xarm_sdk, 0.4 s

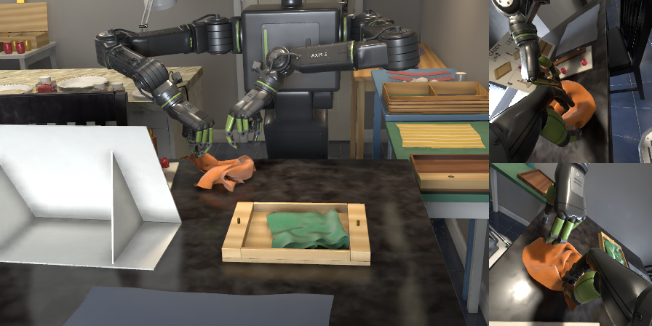R 447 -203 980, 0 1 -100, 16 99 1, 0, tips 17 33 123, 22 45 124, 5 40 122, -10 43 56, -22 42 51. L 355 -105 982, 1 0 -100, -58 82 0, 44, tips 15 -17 124, 23 -76 125, 6 -76 125, -10 -40 66, -21 -39 60. Base. Camera 1834 127 1482, -92 -15 -35, -14 99 -4
right.set_servo_cartesian([447.1, -203.1, 980.4, 179.6, 0.1, 171.0])
right.set_gripper_position(0)
right.move_thumb(16.5, 33.2, 122.8)
right.move_index(22.2, 45.2, 123.9)
right.move_middle(5.3, 40.4, 122.0)
right.move_ring(-10.1, 42.7, 56.0)
right.move_little(-21.7, 41.7, 51.1)
left.set_servo_cartesian([355.2, -105.2, 981.8, -179.9, 0.3, -144.8])
left.set_gripper_position(387)
left.move_thumb(14.8, -17.5, 124.1)
left.move_index(23.5, -76.2, 125.1)
left.move_middle(6.0, -76.0, 125.4)
left.move_ring(-9.9, -40.1, 65.8)
left.move_little(-21.4, -39.4, 59.8)
base.move(0.0, 0.0, 0.0)

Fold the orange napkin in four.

right.set_servo_cartesian([447.0, -203.0, 980.9, 179.6, 0.1, 171.1])
right.set_gripper_position(1)
right.move_thumb(19.3, 62.0, 109.9)
right.move_index(18.1, 31.2, 116.6)
right.move_middle(4.1, 31.1, 115.4)
right.move_ring(-10.5, 42.3, 56.4)
right.move_little(-21.3, 41.5, 51.3)
left.set_servo_cartesian([358.2, -119.7, 944.8, -179.9, 0.3, -137.4])
left.set_gripper_position(391)
left.move_thumb(15.0, -16.8, 124.1)
left.move_index(23.5, -76.3, 125.1)
left.move_middle(6.0, -76.1, 125.4)
left.move_ring(-9.9, -40.0, 65.7)
left.move_little(-21.2, -39.4, 59.9)
base.move(0.1, 0.0, 0.0)
